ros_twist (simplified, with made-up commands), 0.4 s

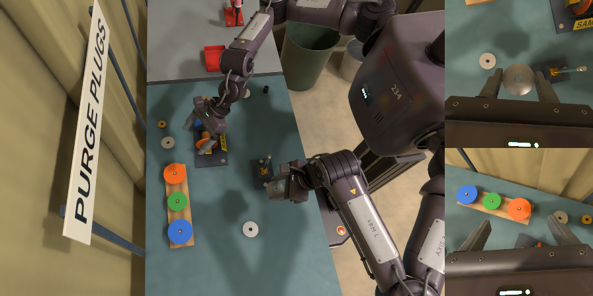R 619 -75 1003, 62 26 -74, 37 -93 -2, 95. L 397 122 978, 46 -16 -88, -33 -94 0, 53. Base. Camera 615 379 1819, -9 -44 -89, -99 16 1

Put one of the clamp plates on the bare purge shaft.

right_twist: {linear: {x: 0.121, y: 0.056, z: -0.195}, angular: {x: -0.10, y: 0.21, z: -0.11}}
right_gripper: {position: 0.095}
left_twist: {linear: {x: -0.020, y: -0.174, z: 0.042}, angular: {x: 0.01, y: 0.00, z: -0.41}}
left_gripper: {position: 0.043}
cmd_vel: {linear: {x: 0.000, y: 0.000}, angular: {z: 0.000}}
